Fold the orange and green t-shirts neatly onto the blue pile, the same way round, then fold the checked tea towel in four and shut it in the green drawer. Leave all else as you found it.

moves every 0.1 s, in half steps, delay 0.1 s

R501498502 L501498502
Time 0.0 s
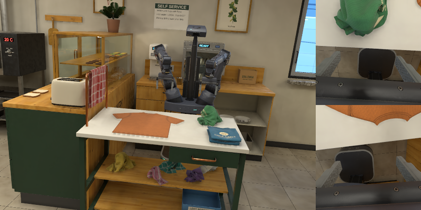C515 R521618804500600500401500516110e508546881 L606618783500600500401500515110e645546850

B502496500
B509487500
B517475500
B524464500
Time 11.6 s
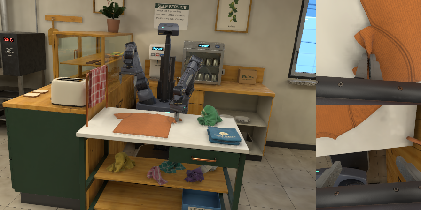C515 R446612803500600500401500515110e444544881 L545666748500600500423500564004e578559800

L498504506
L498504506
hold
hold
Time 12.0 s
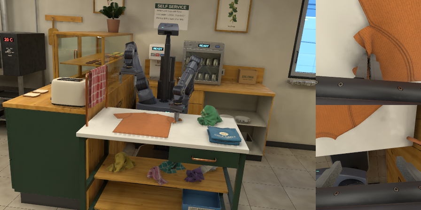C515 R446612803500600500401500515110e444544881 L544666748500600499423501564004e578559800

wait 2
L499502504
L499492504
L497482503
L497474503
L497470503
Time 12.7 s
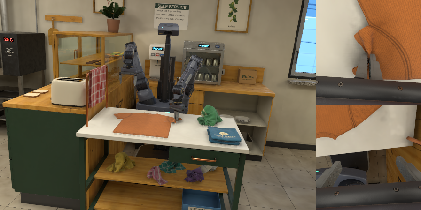C515 R446612803500600500401500515110e444544881 L544664749500600500423500564004e578558801

L498470501
L498472501
L498482501
hold
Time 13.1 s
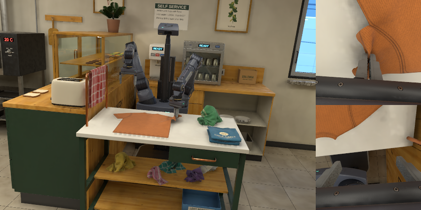C515 R446612803500600500401500515110e444544881 L543658749500600500423500564004e578556804

hold
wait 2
L489490503499494496500
L476482504498488493500
L471478506498486491500
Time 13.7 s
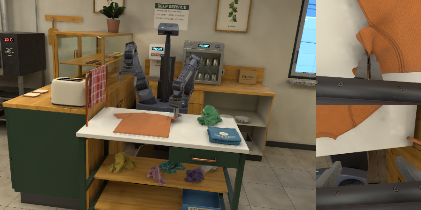C515 R446612803500600500401500515110e444544881 L542657749501600500422501562004e577555804

L473478507499486489500
L474478505499486489500
L474480505498486491500
L474480505496486491500
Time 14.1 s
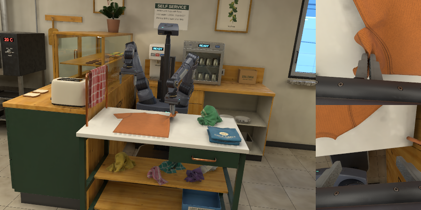C515 R446612803500600500401500515110e444544881 L536652750509600499416508554004e571554805

L471482506497486489500
L469484506499486489500
L472484504498488491500
L472482504498488491500
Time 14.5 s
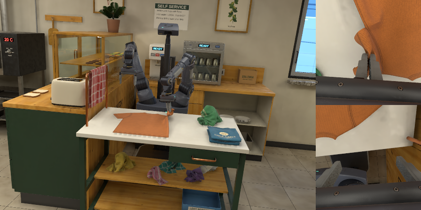C515 R446612803500600500401500515110e444544881 L529649751517599499412515545004e563555806

L472484504496486491500
L471488506497486489500
L471490506499486489500
L472490504498486491500
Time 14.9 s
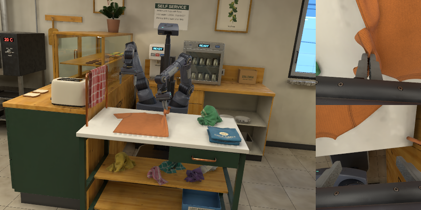C515 R446612803500600500401500515110e444544881 L523646752524597499409523535004e556556806

L472492504498486491500
L472492504496486491500
L472492504496488491500
L471496506498486491500
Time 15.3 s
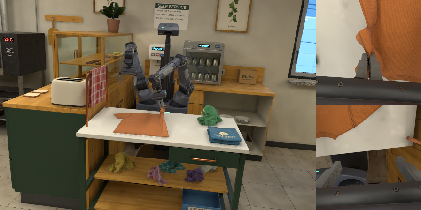C515 R446612803500600500401500515110e444544881 L515644753532595500408531524004e546559806

L471500506499486489500
L472504504499486489500
L472502504496486491500
L474502505496488491500
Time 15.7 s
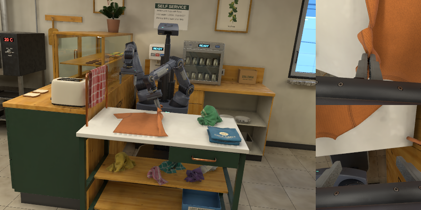C515 R446612803500600500401500515110e444544881 L509644754539592503409538514004e537565805

L472504504498488491500
L472508504498486491500
L472512504498486491500
L471514506497486489500
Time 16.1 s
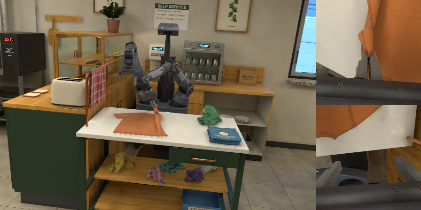C515 R446612803500600500401500515110e444544881 L503645754544590505410544505004e531570804

L471516506497486489500
L471514506498486491500
L474514505498486491500
L478518504498486491500
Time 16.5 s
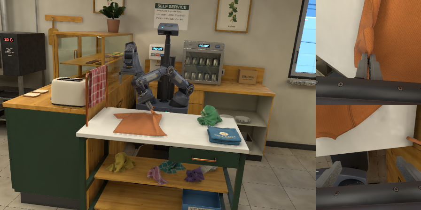C515 R446612803500600500401500515110e444544881 L496648755550586509414551495004e522579802

L478522504496486491500
L480524505496486491500
L482524505499488489500
L493520504500490492500e466558503
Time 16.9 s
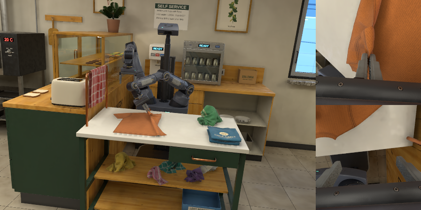C515 R446612803500600500401500515110e444544881 L491653756555582513419557485004e515591801

L494514505499492496500e460542524
L493502504496496499500e468526526
Le483514514
hold
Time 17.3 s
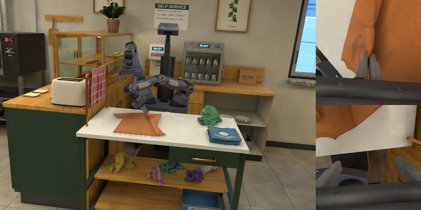C515 R446612803500600500401500515110e444543881 L488656757558580515422560480004e508601804

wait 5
L504498501
hold
hold
L503500503
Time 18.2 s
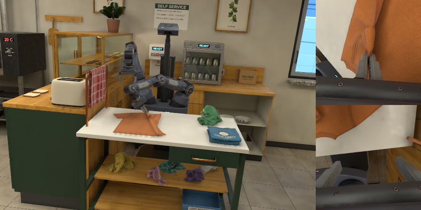C515 R446612803500600500401500515110e444544881 L488656757558580515422560480004e507601805

L503500503500500500510
L501498502499502502506
L502498501498502506513
L501498502498502506500
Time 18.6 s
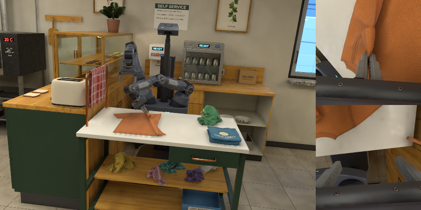C515 R446612803500600500401500515110e444544881 L488656757558580515422559481004e507600805

L501498502498502506521
L501498502498502506500
L502496501498502508508
L498488501496508513500
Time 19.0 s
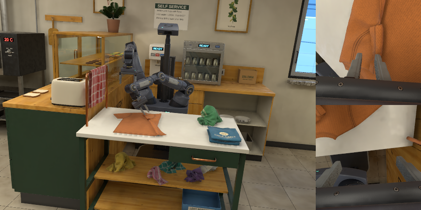C515 R446612803500600500401500515110e444544881 L488656757554583513419556481025e508595807

L491476504496514520505
L484470506495516524500
L486468504495514526500
L501460496497514526500
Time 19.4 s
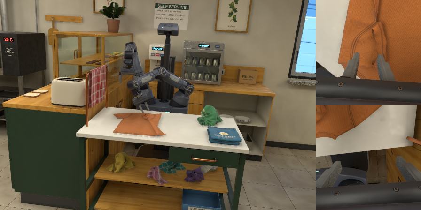C515 R446612803500600500401500515110e444544881 L486652757543590507411544487035e510584812

L519450485499516527504
L529444479499516527500
L530444482499514527500
L530442482499514527500
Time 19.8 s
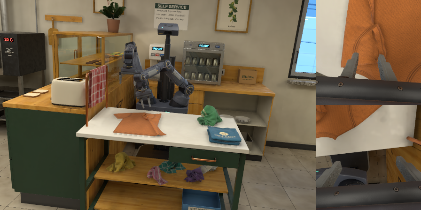C515 R446612803500600500401500515110e444544881 L489641754523597501403523499039e523566815

L531446480499514525500
L540460468497512518500
L553474455493508510500
L559484446492506506500
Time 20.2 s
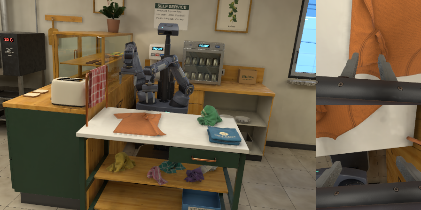C515 R446612803500600500401500515110e444544881 L495632749508600499401508507039e532560815

L559486446491504504500
L559486448490504505500
L559484448490504505500
L559484446490504505500
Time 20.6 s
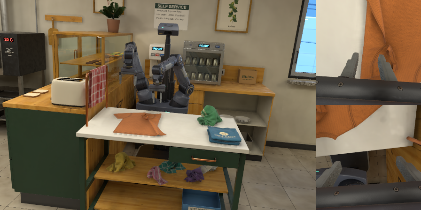C515 R446612803500600500401500515110e444544881 L508629737503600492401504511039e540558811

L559486446490506505500e526504481
L557486448492506506500e524506480
L556486450492504506500
L539490467
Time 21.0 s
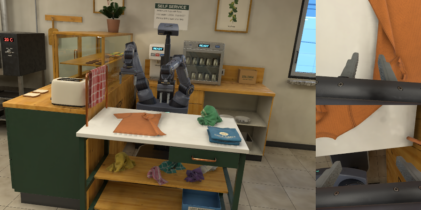C515 R446612803500600500401500515110e444544881 L520626725499599486401501514039e546558807

hold
L499498502498500499500
hold
hold
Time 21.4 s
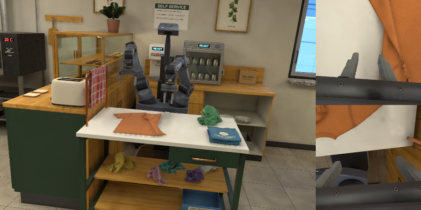C515 R446612803500600500401500515110e444544881 L524625720497599483401500515039e549559805

hold
hold
hold
L499498502
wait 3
L496518476494502500500
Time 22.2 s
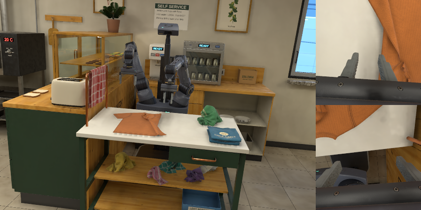C515 R446612803500600500401500515110e444544881 L524625720497599483401500515039e549559805

L494538448489504501500
L493548438489504503500
L494544440486504504500
L494542442486504504500
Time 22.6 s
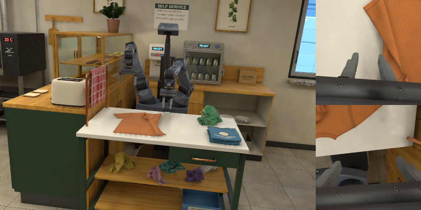C515 R446612803500600500401500515110e444544881 L523633709495597476402500518039e547565799

L492542441487504502497
L492544440487504502500
L492544440485504502496
L494544440485504502500
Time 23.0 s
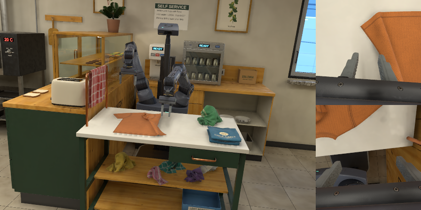C515 R446612803500600500401500515110e444544881 L520643696493594467402499521038e546574791

L492544440486502504500
L492542440486502504500
L493542444487504502500
L497538462
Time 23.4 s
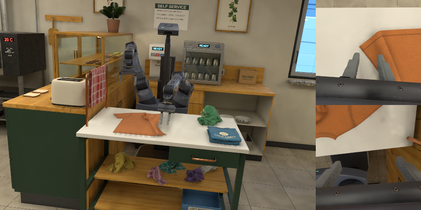C515 R446612803500600500401500515110e444544881 L518653682490590458403500523035e545588783

L499534481
L499532489
L498530491
L501524496
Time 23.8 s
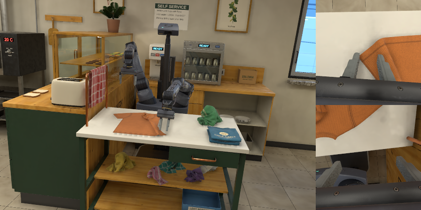C515 R446612803500600500401500515110e444544882 L518661677489589457403500524035e545599778

L502516501
L501512502
L501512504
L501512502
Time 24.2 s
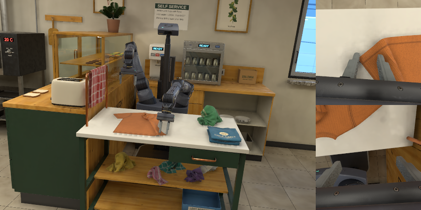C515 R446612803500600500401500515110e444544882 L518665677489589457403500524035e545603777

L499510502498500499497
L501510502500500500496
L501512504502500501509
hold
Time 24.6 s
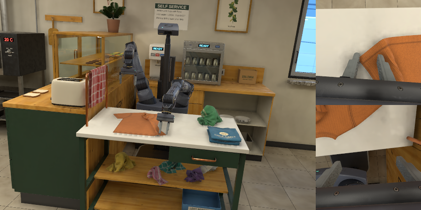C515 R446612804500600500401500515110e444543881 L518665677489589456403500524035e545603778

hold
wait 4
L503510503
L503508503501500498496
L501508504
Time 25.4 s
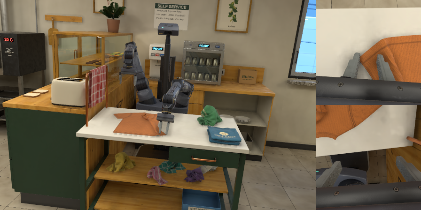C515 R446612803500600500401500515110e444544881 L517665677488589456403499524034e545602778

L501508504502500501490
L499508504502500501490
L499508504501500498490
L501508504501500498497
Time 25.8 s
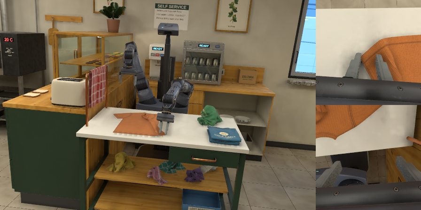C515 R446612803500600500401500515110e444544881 L517665677488589456403499524023e545602778

L499508504502500501492
hold
L499508504502500499490
L499508504
